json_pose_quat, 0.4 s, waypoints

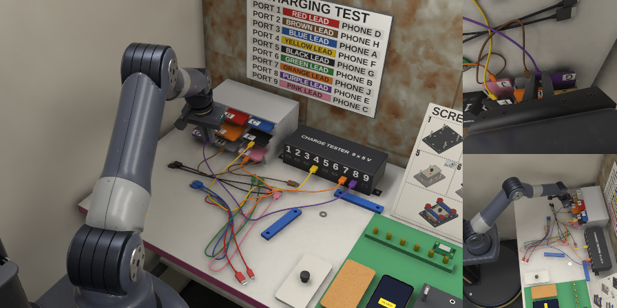R 653 212 67, 24 3 -97, -18 98 -1, 11. Base. Camera -325 -537 980, 65 44 -62, 55 -83 -2
{"arm": {"position": [0.653, 0.212, 0.067], "rotation": [0.124, -0.090, 0.988, 0.006], "gripper": 0.011}, "base": [0.000, 0.000, 0.000]}

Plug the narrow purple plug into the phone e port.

{"arm": {"position": [0.635, 0.244, 0.048], "rotation": [0.122, -0.228, 0.966, 0.027], "gripper": 0.000}}
